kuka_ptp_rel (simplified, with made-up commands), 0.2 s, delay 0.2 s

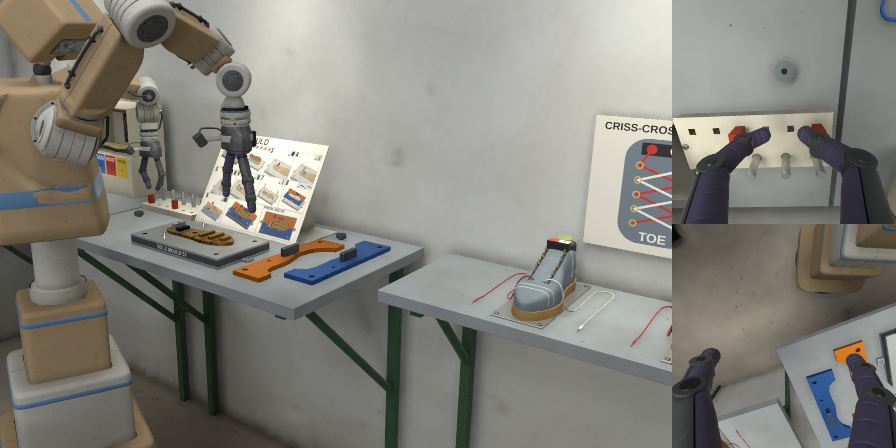R joints -19 145 28 120 -56 39 66, 327 -343 256, 0 0 -100, 0 100 0, 126, tips 0 -74 146, 0 74 147. L joints 116 63 -133 71 -74 18 30, 368 571 91, 0 -2 -100, -41 91 -2, 27, tips 0 22 146, 0 -22 146. Torso joints 529. Base. Camera -139 -1639 593, 45 85 -28, 88 -47 0

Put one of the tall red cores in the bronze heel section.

R: PTP_REL {A1 0.27, A2 0.01, A3 -0.01, A4 -0.03, A5 -0.12, A6 0.23, A7 -0.10}
L: PTP_REL {A1 -4.31, A2 -0.18, A3 3.74, A4 -4.23, A5 -0.25, A6 -0.87, A7 -2.96}
L: GRIP(26.8)
SET_torso({t1 -1.3})
